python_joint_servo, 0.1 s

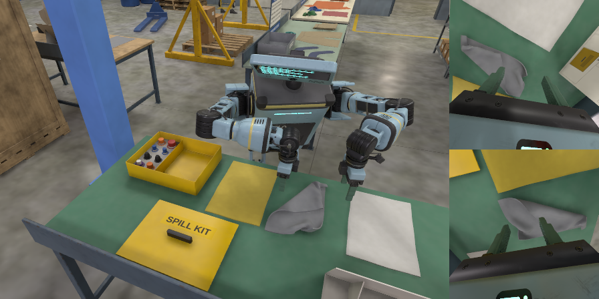R joints 132 28 -97 103 103 -87 8, 472 -94 197, -1 0 -100, -91 40 1, 61. L joints 136 22 -101 78 -72 91 135, 566 114 239, -1 0 -100, 98 -18 -1, 78. Torso joints 406. Base. Camera 1323 -366 996, -81 4 -59, 5 100 -1
right.servo_j([2.300, 0.489, -1.695, 1.803, 1.805, -1.518, 0.138])
right.gripper.move(0.061)
left.servo_j([2.369, 0.380, -1.758, 1.368, -1.253, 1.581, 2.350])
left.gripper.move(0.078)
torso.move(0.406)
base.move(0.000, 0.000, 0.000)

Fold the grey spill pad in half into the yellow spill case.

right.servo_j([2.266, 0.509, -1.728, 1.755, 1.763, -1.497, 0.208])
left.servo_j([2.315, 0.325, -1.780, 1.388, -1.284, 1.502, 2.494])
